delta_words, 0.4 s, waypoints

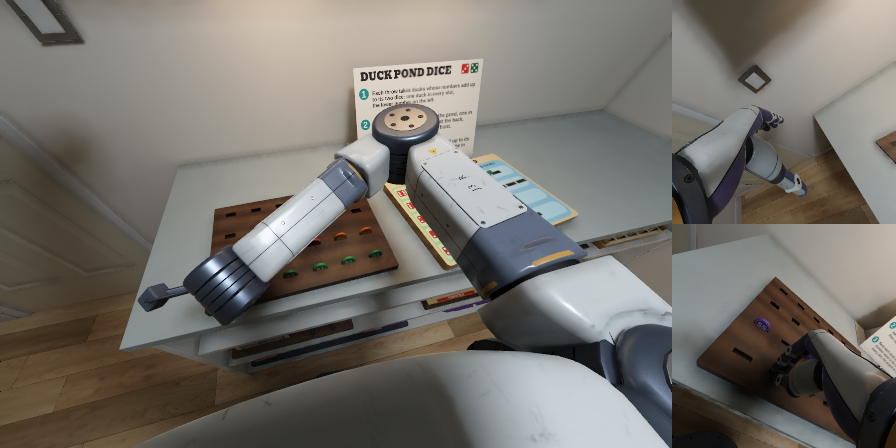R -170 449 210, 0 100 0, -25 0 97, 1, tips 15 37 124, 24 53 126, 6 54 125, -9 40 59, -21 40 53. L -508 68 367, 0 100 0, 25 0 -97, 96, tips 15 12 123, 21 -106 124, 4 -106 125, -13 -107 122, -28 -104 102. Base. Head -15 51. Camera 1286, 0 78 63, 100 0 0

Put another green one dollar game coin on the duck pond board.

R right 8 up 44 away 4 tipaway 0 close 1t502514495i498491497m499493496r499501498l500501499 L right 0 B500500500
